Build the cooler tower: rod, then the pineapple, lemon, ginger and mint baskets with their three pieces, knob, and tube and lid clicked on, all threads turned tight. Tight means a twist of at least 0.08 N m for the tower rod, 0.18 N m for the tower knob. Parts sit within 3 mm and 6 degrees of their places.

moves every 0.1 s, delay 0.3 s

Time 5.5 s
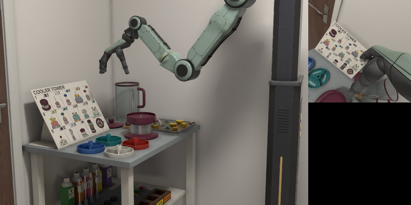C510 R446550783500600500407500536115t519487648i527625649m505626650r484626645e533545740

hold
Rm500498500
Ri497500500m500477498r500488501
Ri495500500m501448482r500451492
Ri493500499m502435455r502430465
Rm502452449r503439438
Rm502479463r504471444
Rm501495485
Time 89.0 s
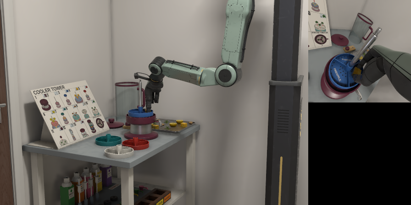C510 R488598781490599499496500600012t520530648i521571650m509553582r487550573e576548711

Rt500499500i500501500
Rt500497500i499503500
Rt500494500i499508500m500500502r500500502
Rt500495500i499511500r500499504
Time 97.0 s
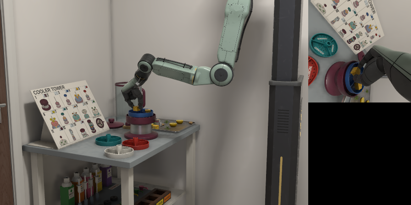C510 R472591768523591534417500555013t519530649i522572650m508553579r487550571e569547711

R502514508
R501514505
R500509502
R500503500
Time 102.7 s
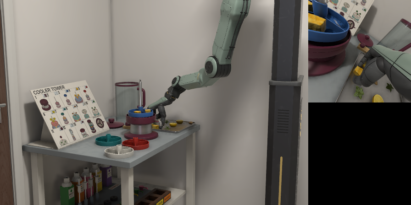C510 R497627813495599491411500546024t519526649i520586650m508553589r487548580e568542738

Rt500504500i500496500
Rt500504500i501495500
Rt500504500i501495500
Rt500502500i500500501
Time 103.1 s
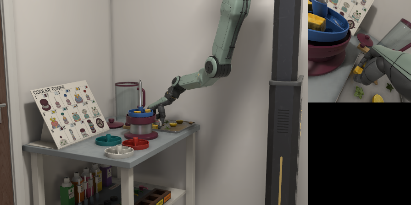C510 R497627813495599491411500546015t519533649i520581650m508553589r487548580e568542738

Rt500504499i500497499m500500499r500500499
R500499499t500506498i500495498m500500496r500500496
R500492500
R499483500t501507499i501493499m500500496r500500496
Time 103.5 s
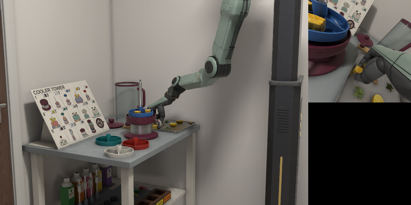C510 R497627813495599491411500546011t520536649i521579651m508553589r487548580e568542738

R497475497500495500500m500500496r500500497
R494469494500488500500m500500496r500500497
R489463490500480500500m500500496r500500497
R484460486499475500500
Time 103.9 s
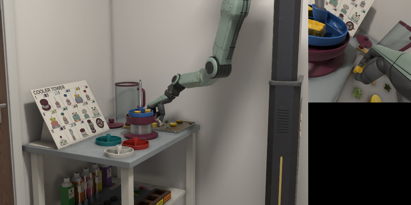C510 R496623813495599491411500546009t519537649i520578650m508553585r487548576e568542737

R481462484499473499500m500500497r500501498
R479465483499472499500
R478467481499472500500
R476470479499473500500r500501499
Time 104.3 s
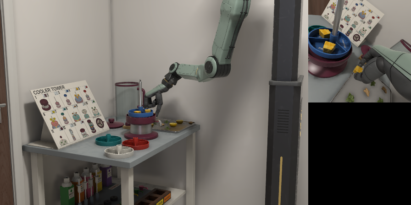C510 R492607809497600491402499520009t519537649i521578650m508553581r487548572e567541739

R472476476499473500500
R470485474499474500500
R474498477499479500500
R481509482499485500500
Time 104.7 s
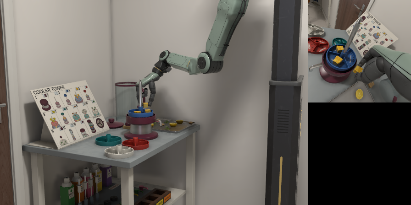C510 R483593800502600491402500479009t519537649i521578650m509553579r487550571e558537746

R490509490499492500500
R497504497
hold
hold
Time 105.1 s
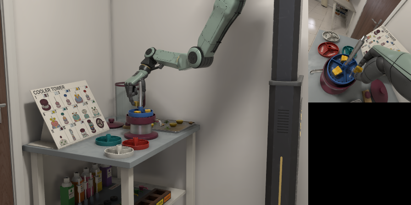C510 R472591790506599492414501449009t519537649i521578650m509553579r487550570e548531750

hold
hold
R503506496500499500500
R506511493
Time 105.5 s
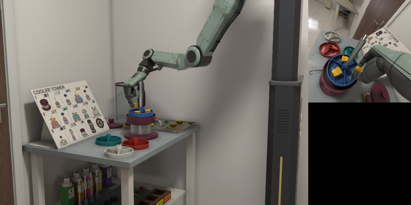C510 R471592789506599491415500447009t519537649i521578650m509553579r487550570e547530750

R505514494
R503513497
R501509499
R500504500
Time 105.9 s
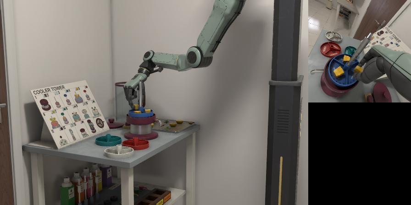C510 R473595788506599491416500446009t519537649i521578650m509553579r487550570e548531749

R500501500
hold
hold
Rt501503499i500497499
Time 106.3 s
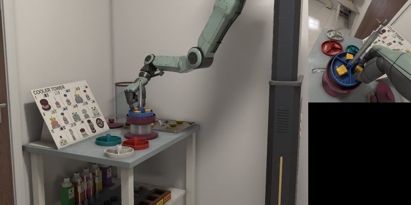C510 R473599787506599491416500446009t519537649i521578650m509553579r487550570e549532748

Rt499500500i500499500
Rt500499500i500501500
hold
Rt500499500i500501500
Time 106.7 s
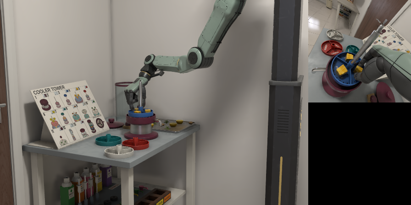C510 R473599787506599491416500446009t519537649i521578650m509553579r487550570e549532748

Ri500501500
Rt500495500i499505500m500500501
Rt500493499i499506499m500499505r500499504
Ri499504499m500499506r500499506
Ri500501500m499500505r500499507
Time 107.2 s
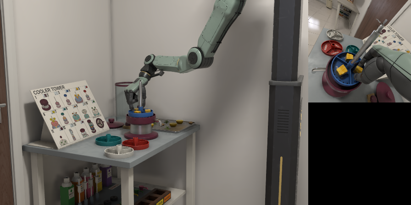C510 R473599787506599491416500446012t519535649i520580651m509553579r487550570e549532748

Rm499501504r500499505
Ri500499500m500501504r500499503
R500495500m500500503r500500502
R500485500m500500503
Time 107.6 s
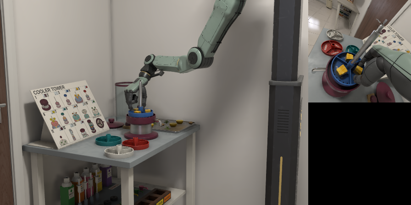C510 R473599787506599491416500446021t519528648i520585650m508552585r487549577e549532748

R501480501499502500500
R502481502498506499500
R506485505498510499500
R510490509497513499500
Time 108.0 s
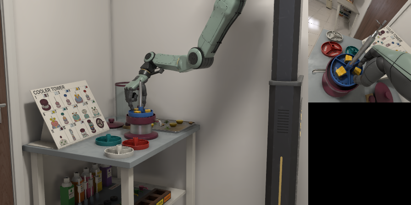C510 R473595787506599491415500447021t519528648i520584650m508552588r487549579e549532748

R512493511496513498500
R512496511497511499500
R508498508498508499500
R504500503
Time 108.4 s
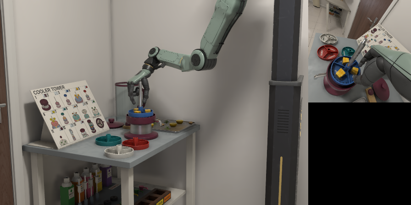C510 R477589790505599486408500461021t519528648i520584650m508552589r487549580e552534747

R500499501
hold
R500500500
hold
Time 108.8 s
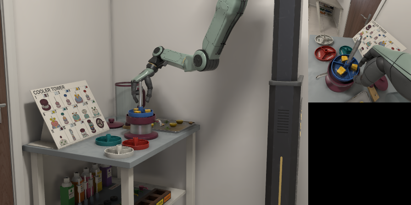C510 R480588793505598483405500470021t519528648i520584650m508552589r487549580e555535747

hold
R514500497499503500500
R529500494499506500500
R541501487498509500500
R544501479497513499500
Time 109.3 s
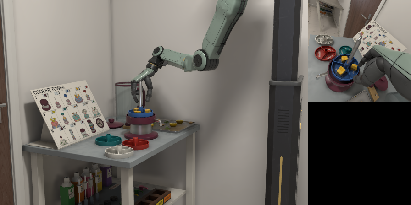C510 R480588793505598483404500471021t519528648i520584650m508552589r487549580e555535747

R532502467496516499500
R515504456495517499500
R499506452495517499500
R488507453496518500500
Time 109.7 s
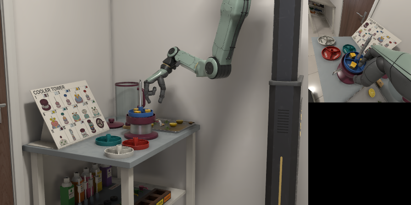C510 R497588786502598479401500487021t519528648i520584650m508552589r487549580e567542736

R482509456496518501500
R480512459495517501500
R477517461495517502500
R474522462496518502500
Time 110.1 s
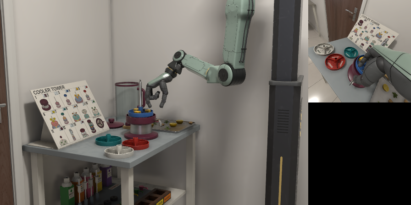C510 R496591765496596473401500515021t519528648i520584650m508552589r487549580e579548715

R474527464497517502500
R474530468497515503500
R479530476497512503500
R485526484498509502500
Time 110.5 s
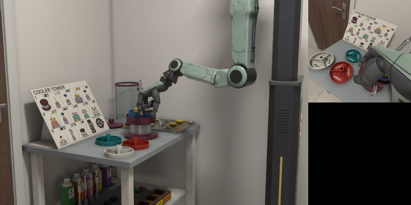C510 R485599747487594469409501541021t519528648i520584650m508552589r487549580e588548704

R492516493499505501500
R497506498
hold
hold
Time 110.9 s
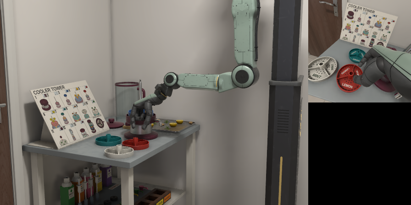C510 R477610737480593468416500555021t519528648i520584650m508552589r487549580e592548703

hold
hold
hold
R500501501
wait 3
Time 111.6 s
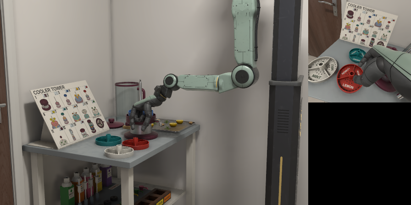C510 R477611737479593469417500555021t519528648i520584650m508552589r487549580e592548703

R496512493500501500500
R492524487
R493527489
R496524495
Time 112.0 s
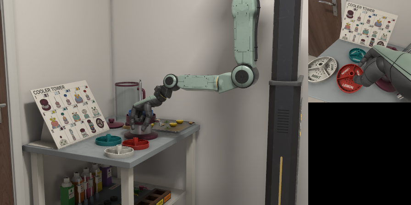C510 R476612737479593469417500556021t519528648i520584650m508552589r487549580e592548703

R499514499
hold
R500499500501500500500
hold
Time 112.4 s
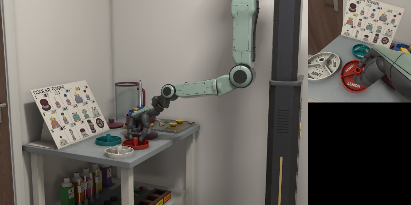C510 R474623733479593468417500556021t519528648i520584650m508552589r487549580e589548704

R500500500
Rt501501500i500499500
Rt500504500i500495500
hold
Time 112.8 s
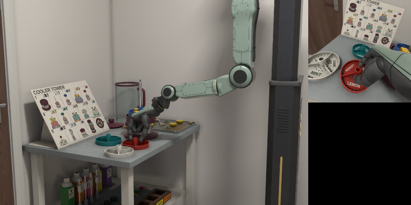C510 R474623733479593469417500556021t519528648i520584650m508552589r487549580e589548704

Rt500504500i500495500
Rt500503500i500495500
Rt500503500i500495500
Rt500503500i501495500
Rt500503500i501495500
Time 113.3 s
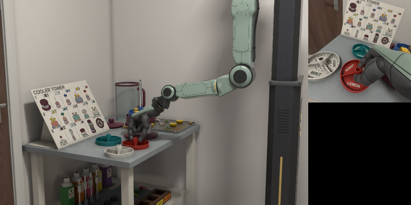C510 R474623733479593469417500556015t519532648i520580650m508552589r487549580e589548704

Rt500503500i501495500
Rt501500500i500498499
Rt500504499i500495498m500500498r500500498
Rt501506499i501494498m500500496r500500496
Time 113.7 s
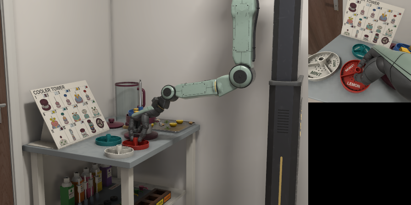C510 R474623733479593469417500556009t519535648i521575650m508552589r487549580e589548704

R500498500t501507498
R500489500m500500496r500500496
R500479500t501507498i501494498m500500496r500500497
R500470504500499500500t500507499i500493498m500500496r500500497
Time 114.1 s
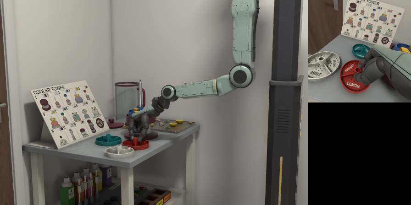C510 R474623733479593469417500556008t520535648i521573650m508553587r487549578e589548704

R500463509500497500500m500500496r500500497
R499458514499495500500i501493498m500500496r500501497
R498454517499493500500r500501497
R498453519500491500500t501507498m500500497r500501497
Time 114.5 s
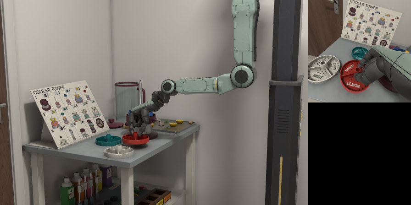C510 R474615734479593469417500556008t520536648i521573650m508553582r487549573e591548704

R498453520500490499500
R498452520500490499500m500501498r499501498
R499452519500490500500
R500452519499489500500
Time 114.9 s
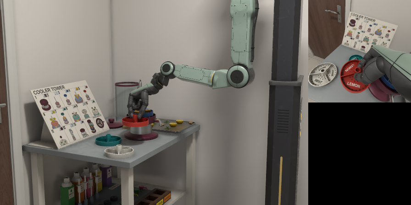C510 R473595741482593467412499547008t519536649i521573650m508553578r487550570e586548705

R500452519499489499500
R500452519500489499500
R501453520500490500500
R504456525500490500500
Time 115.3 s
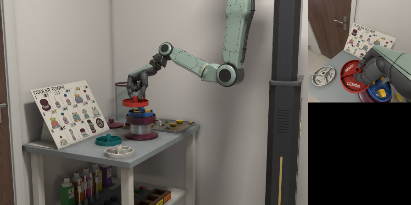C510 R473574749487593465406499533008t519536648i521573650m508554576r486551568e576548713

R507461531499490499500
R508473539499491499500
R508486545500492500500
R506498540500493500500
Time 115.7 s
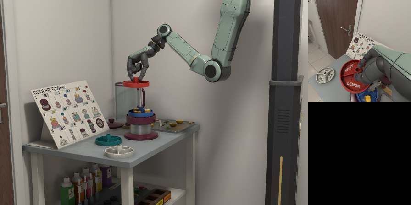C510 R474553758492593464402499518008t519536648i521573650m508554576r486551568e564544727

R504505529500495499500
R503505515
R501502504
R500501499
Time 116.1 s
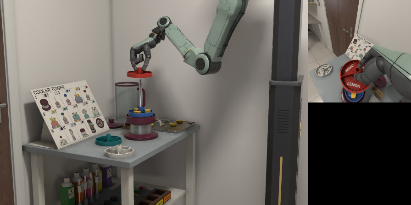C510 R478546776497593463400499505008t519536648i521573650m508554576r486551568e556537742

hold
R500500500
hold
hold
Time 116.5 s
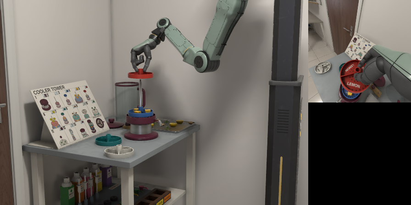C510 R478548780499593463400500504008t519536648i521573650m508554576r486551568e556536745

R499500501
R499501501
R499502501
R499503500
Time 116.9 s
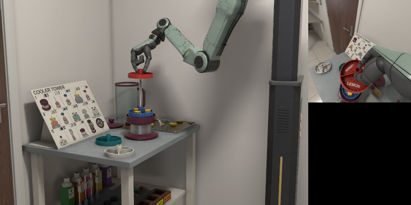C510 R478548780499593463400500504008t519536648i521573650m508554576r486551568e556536745

R500504500
R500505500
R500505500
R500505500
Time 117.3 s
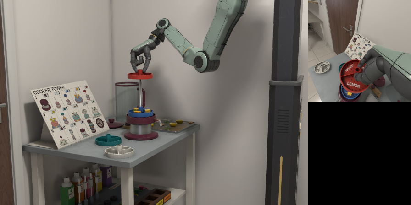C510 R478549781499593463400500504008t519536648i521573650m508554576r486551568e556536745

R500505500
R500505500
R500505500
R500505500
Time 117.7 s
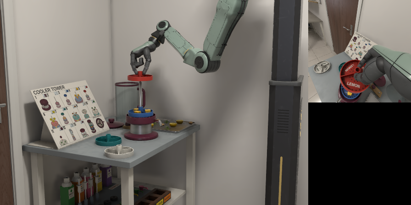C510 R478551781499593463400500504008t519536648i521573650m508554576r486551568e556537744

R501505500
R501505500
R500503500
hold
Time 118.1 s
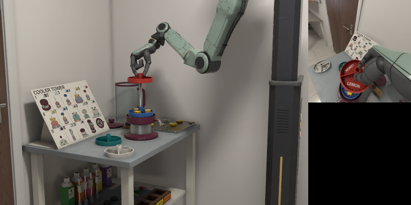C510 R478553781499593463400500504008t519536648i521573650m508554576r486551568e557537743

hold
R500515499
R500530499
R500540499
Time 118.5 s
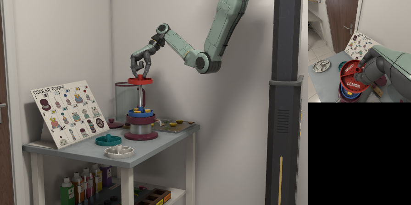C510 R478555781499593463400500504008t519536648i521573650m508554576r486551568e557537743

R500544500500500501500
R500544500t502508498m500500499r500501500
R500538500
R501527499
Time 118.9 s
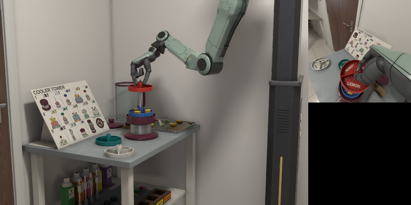C510 R478566780499593463400501504008t519536648i521573650m508554576r486551568e559539740

R500516499
R500507500
hold
hold
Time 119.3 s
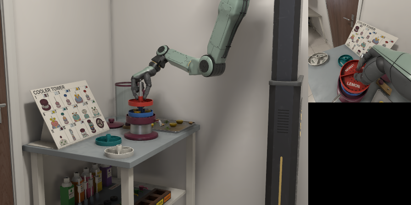C510 R478583780499593462400500503008t520536648i521573650m508554576r486552568e561540738

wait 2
Rt500504499i500497499
Rt499500500i500499500
Rt500499500i500501500
hold
Rt500499500i500501500
